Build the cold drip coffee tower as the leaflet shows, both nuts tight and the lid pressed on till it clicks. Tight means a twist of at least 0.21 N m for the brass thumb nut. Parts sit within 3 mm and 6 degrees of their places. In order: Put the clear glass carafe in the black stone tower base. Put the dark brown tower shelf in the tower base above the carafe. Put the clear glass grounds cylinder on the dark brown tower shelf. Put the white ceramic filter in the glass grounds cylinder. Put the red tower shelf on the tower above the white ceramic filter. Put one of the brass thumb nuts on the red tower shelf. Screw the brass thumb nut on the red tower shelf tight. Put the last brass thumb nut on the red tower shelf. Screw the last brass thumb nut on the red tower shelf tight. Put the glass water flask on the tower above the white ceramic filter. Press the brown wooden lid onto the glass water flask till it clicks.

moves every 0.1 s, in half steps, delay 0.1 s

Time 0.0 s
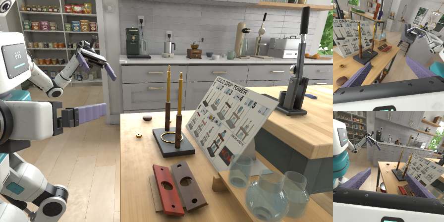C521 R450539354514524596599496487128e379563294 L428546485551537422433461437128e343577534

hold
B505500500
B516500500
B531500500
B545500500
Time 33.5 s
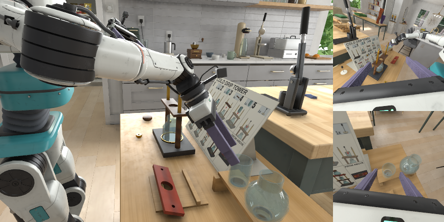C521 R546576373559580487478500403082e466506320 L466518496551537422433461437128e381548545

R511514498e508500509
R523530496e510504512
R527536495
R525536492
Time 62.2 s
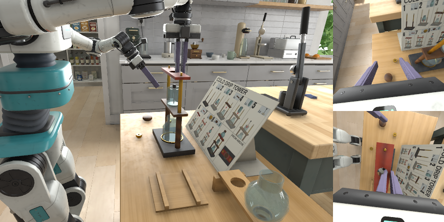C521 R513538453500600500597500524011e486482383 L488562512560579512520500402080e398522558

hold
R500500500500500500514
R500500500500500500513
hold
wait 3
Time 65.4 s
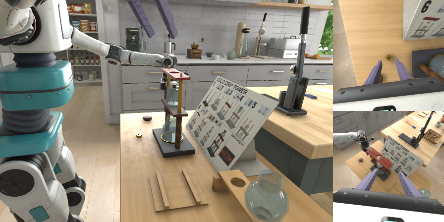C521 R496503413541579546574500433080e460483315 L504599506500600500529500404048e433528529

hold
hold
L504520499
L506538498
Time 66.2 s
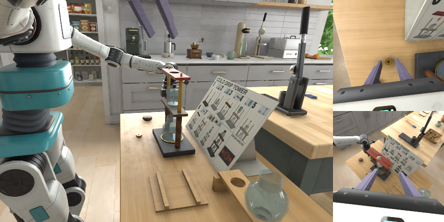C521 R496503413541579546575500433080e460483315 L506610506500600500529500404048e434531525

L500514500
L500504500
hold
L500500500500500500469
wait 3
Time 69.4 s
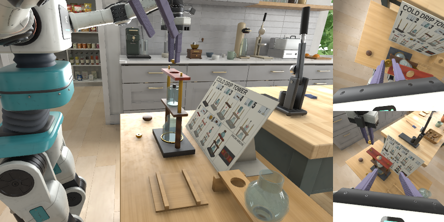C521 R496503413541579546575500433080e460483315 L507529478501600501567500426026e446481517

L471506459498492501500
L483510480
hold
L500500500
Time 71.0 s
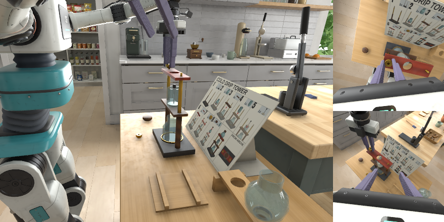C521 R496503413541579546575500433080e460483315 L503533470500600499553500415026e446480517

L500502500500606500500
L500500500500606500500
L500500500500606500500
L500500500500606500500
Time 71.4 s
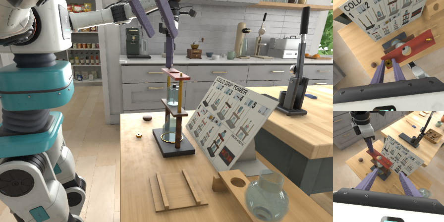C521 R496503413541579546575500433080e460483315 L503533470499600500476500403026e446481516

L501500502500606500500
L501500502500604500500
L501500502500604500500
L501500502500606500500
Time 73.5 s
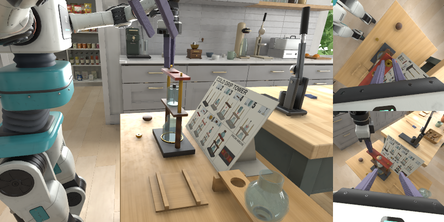C521 R496503413541579546575500433080e460483315 L503534470501600500545500589026e446484517

hold
hold
hold
hold
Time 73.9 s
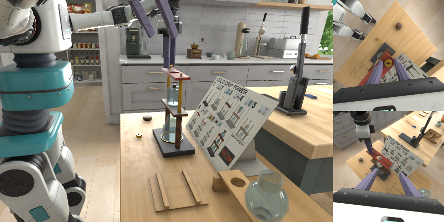C521 R496503413541579546575500433080e460483315 L503534470500600500545500590037e447484517

L500500500500492500500
L500500500500456500500
L500500500500416500500
L500500500500398500500
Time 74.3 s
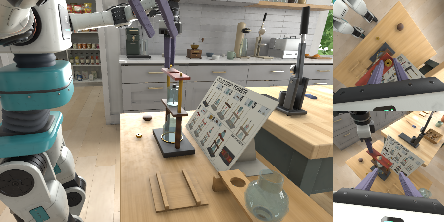C521 R496503413541579546575500433080e460483315 L503534470500600500531500595037e447484516

L500500500500394500500
L500500500500394500500
L500500500500394500500
L499500498500394500500
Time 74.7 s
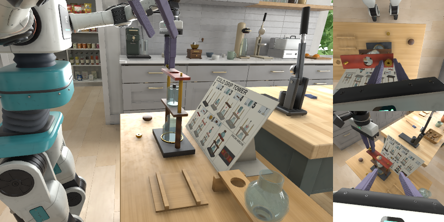C521 R496503413541579546575500433080e460483315 L503534470500600501455500589037e446483516

L499500498500394500500
L500500500500394500500
L500500500500392500500
L500500500500392500500
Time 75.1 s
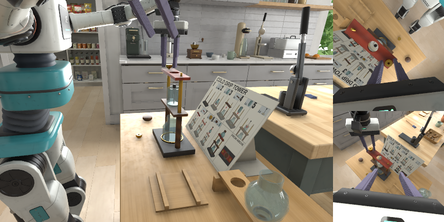C521 R496503413541579546575500433080e460483315 L503534470500600501404499529037e447483516

L500500500500394500500
L500500500500394500500
L500500500500394500500
L500500500500394500500
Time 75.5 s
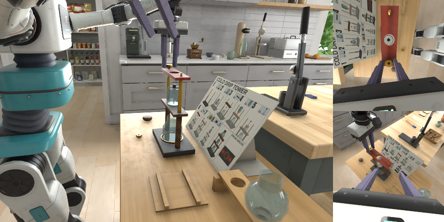C521 R496503413541579546575500433080e460483315 L503534470499600500413499451037e446482516

L500500500500394500500
L500500500502394499500
L500500500502394499500
L500500500500394500500
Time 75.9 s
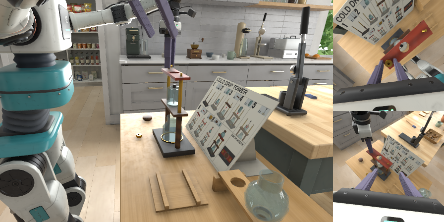C521 R496503413541579546575500433080e460483315 L503534470499600500475500403037e446481516

L500500500499394498500
L500500500500394500500
L500500500500394500500
L500500500500394500500
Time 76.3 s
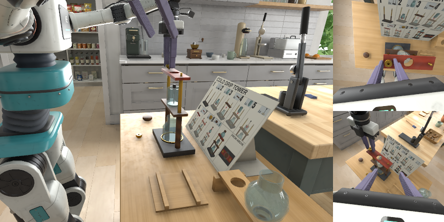C521 R496503413541579546575500433080e460483315 L503534470500600499552500415037e446481517

L500500500500394500500
L500500500500394500500
L500500500500394500500
L500500500500394500500
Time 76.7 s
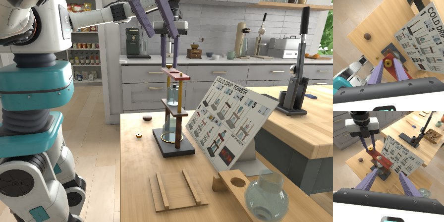C521 R496503413541579546575500433080e460483315 L503534470500600499598499479037e445480517

L500500500500400500500
L500500500500438500500
L500500500500478500500
hold
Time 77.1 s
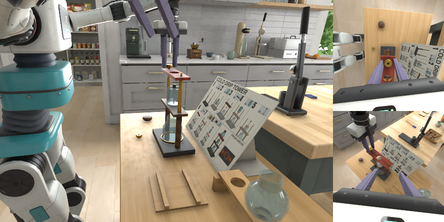C521 R496503413541579546575500433080e460483315 L503534470501600500590499544037e445478517

L500500500498500501480
hold
L500502500500502500500
hold
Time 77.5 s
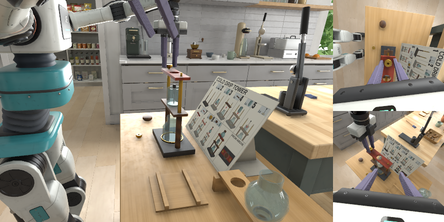C521 R496503413541579546575500433080e460483315 L503534470500600499589500545027e445478517

L501502502500508500500
L501502502500544500500
L501502502502584499500
L503502500502604499500
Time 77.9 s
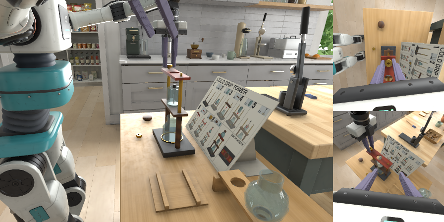C521 R496503413541579546575500433080e460483315 L503534470500600499595500532026e445479517

L503500500500606500500
L503500500500606500500
L501500502500606500500
L501500502500606500500
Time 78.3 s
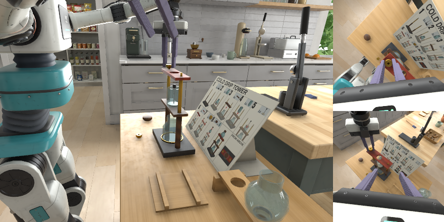C521 R496503413541579546575500433080e460483315 L503534470500600499589500455026e446480517

L503500500500606500500
L503500500500608500500
L503500500499608498500
L503500500499606498500
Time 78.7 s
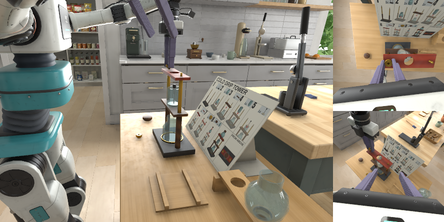C521 R496503413541579546575500433080e460483315 L503534470499600500529500404026e446481516

L503500500500606500500
L503500500500606500500
L503500500499606498500
L503500500499606498500
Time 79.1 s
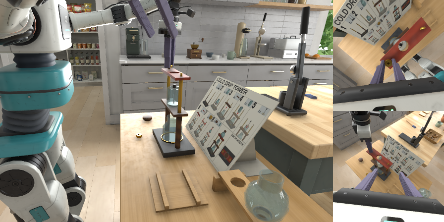C521 R496503413541579546575500433080e460483315 L503534470499600500451500413026e446482516

L503500500500606500500
L503500500500608500500
L503500500500608500500
L503500500500606500500
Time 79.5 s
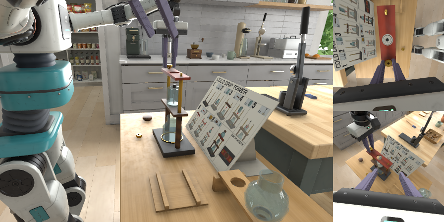C521 R496503413541579546575500433080e460483315 L503534470500600501403500475026e446483516

L503500500500606500500
L503500500500606500500
L503500500500606500500
L503500500500608500500
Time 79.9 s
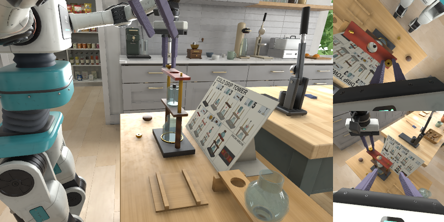C521 R496503413541579546575500433080e460483315 L503534470500600501415500553026e446483516

L501500502500608500500
L501500502500606500500
L503500500500606500500
L503500500500606500500
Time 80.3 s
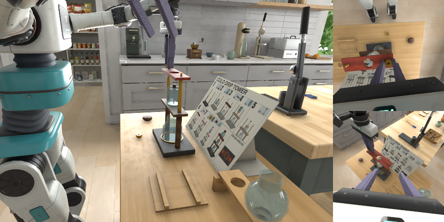C521 R496503413541579546575500433080e460483315 L503534470501600500490500599026e446484517

L503500500500600500500
L501498502500562500500
hold
L501498502500502500500
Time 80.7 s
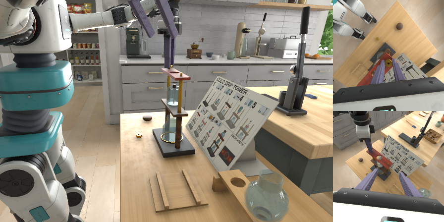C521 R496503413541579546575500433080e460483315 L503534470500600500545500590026e446484517

hold
L501498502500500500515
L501498502500500500510
hold
hold
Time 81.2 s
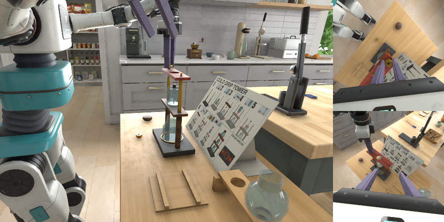C521 R496503413541579546575500433080e460483315 L503534470500600500546500589026e446484517

hold
L500500500
L500500497500492500500
L500500497500454500500
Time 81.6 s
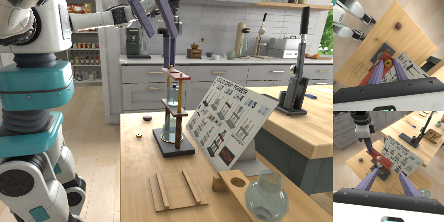C521 R496503413541579546575500433080e460483315 L503534471500600500546500589036e446484517

L500500500500414500500
L498500501500398500500
L500500500500394500500
L500500500500394500500
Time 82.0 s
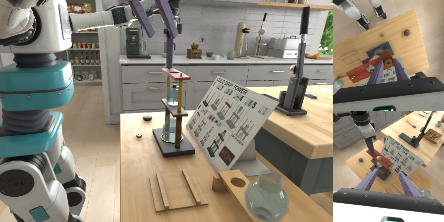C521 R496503413541579546575500433080e460483315 L503534470501600500495500600036e446484517

L500500500500394500500
L500500500500394500500
L500500500500392500500
L500500500500392500500
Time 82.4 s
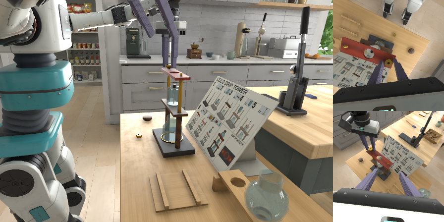C521 R496503413541579546575500433080e460483315 L503534470500600501424500565036e446483516

L500500500500394500500
L500500500500394500500
L500502500500394500500
L500502500500394500500
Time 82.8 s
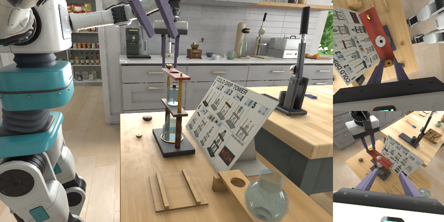C521 R496503413541579546575500433080e460483315 L503534470500600501401500490036e447483516

L500500500500394500500
L500500500499394498500
L499500498500394500500
L500500500500394500500
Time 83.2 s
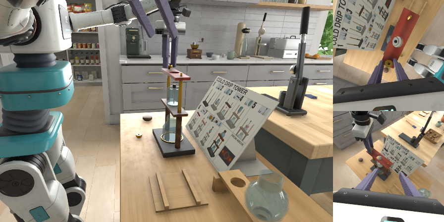C521 R496503413541579546575500433080e460483315 L503534470499600500438500421036e446482516

L500500500500392500500
L500500500500392500500
L500500500500394500500
L500500500500394500500
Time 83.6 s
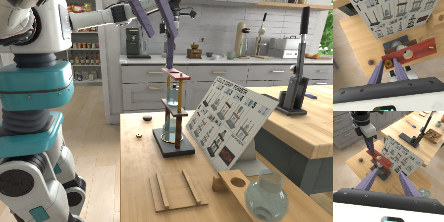C521 R496503413541579546575500433080e460483315 L503534470499600499515500401036e446482516

L500500500500394500500
L500500500500394500500
L500500500500394500500
L500500500500394500500
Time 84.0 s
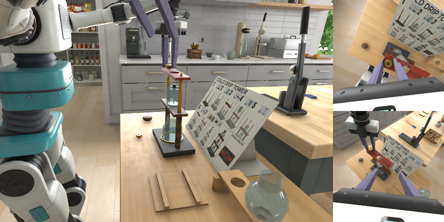C521 R496503413541579546575500433080e460483315 L503534470500600499581499442036e446481517

L500500500500394500500
L500500500500394500500
L500500500501400502500
L500500500500438500500
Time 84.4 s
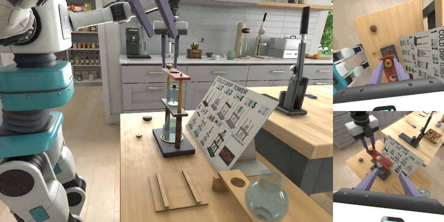C521 R496503413541579546575500433080e460483315 L503534470501600499598499518036e445479517

L500500500500478500500
hold
L500500500500500500480
hold
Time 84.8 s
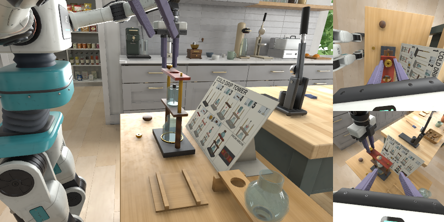C521 R496503413541579546575500433080e460483315 L503534470501600500589499545036e445479517

hold
hold
hold
hold
L503500500500508500500
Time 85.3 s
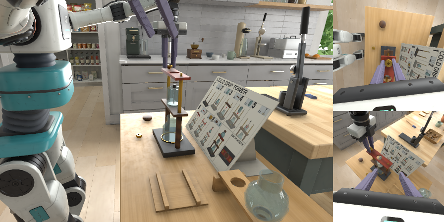C521 R496503413541579546575500433080e460483315 L503534470501600500589499545027e445479517

L503500500500546500500
L503500500500586500500
L501500502500604500500
L501500502500606500500
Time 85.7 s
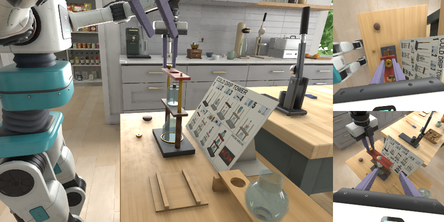C521 R496503413541579546575500433080e460483315 L503534470501600500599499514027e445479517

L501500502500608500500
L503500500500608500500
L503500500500608500500
L501500502500608500500
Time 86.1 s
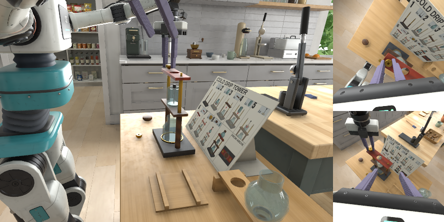C521 R496503413541579546575500433080e460483315 L503534470500600499579499438027e446481517

L501500502500608500500
L501500502500608500500
L503500500500608500500
L503498500500608500500
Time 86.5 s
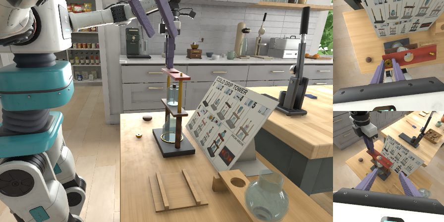C521 R496503413541579546575500433080e460483315 L503534470499600499510499400027e446482517

L503498500500608500500
L503498500500608500500
L501498502499608498500
L501498502499606498500
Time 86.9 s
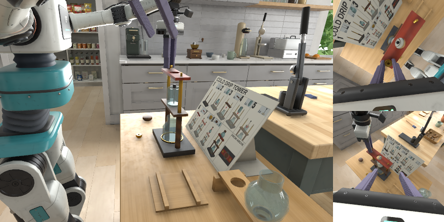C521 R496503413541579546575500433080e460483315 L503534470499600500434499424027e446483516

L503498500500606500500
L503498500500608500500
L503498500500608500500
L503498500500608500500
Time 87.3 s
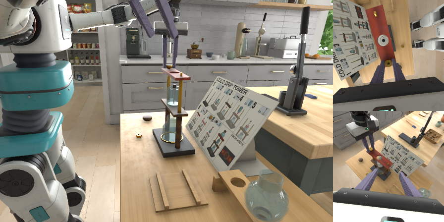C521 R496503413541579546575500433080e460483315 L503534470499600501400499495027e447483516

L501498502500606500500
L501498502500606500500
L503498500500608500500
L503498500500608500500
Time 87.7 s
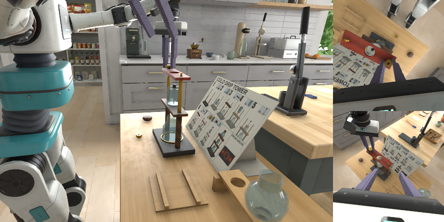C521 R496503413541579546575500433080e460483315 L503534470500600501427499569027e447484516

L503498500500608500500
L501498502500608500500
L501498502500606500500
L503498500500598500500
